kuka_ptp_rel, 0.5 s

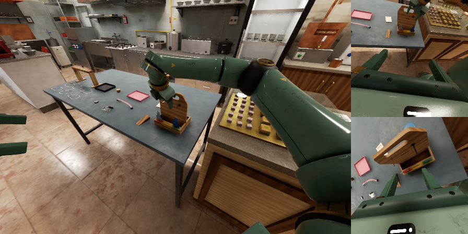R joints 111 27 -94 85 -144 112 -89, 630 -179 204, 38 -25 -89, -89 -37 -28, 64. L joints 65 64 -24 120 -94 85 -40, 463 202 316, 31 -77 -55, -92 -39 2, 110. Torso joints 268. Camera 175 -34 494, 72 -31 -63, -40 -92 0

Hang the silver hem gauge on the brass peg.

R: PTP_REL {A1 -4.90, A2 -22.93, A3 -7.82, A4 -38.74, A5 4.76, A6 -4.61, A7 -25.22}
L: PTP_REL {A1 0.04, A2 -0.02, A3 -0.02, A4 0.02, A5 -0.03, A6 0.01, A7 0.05}
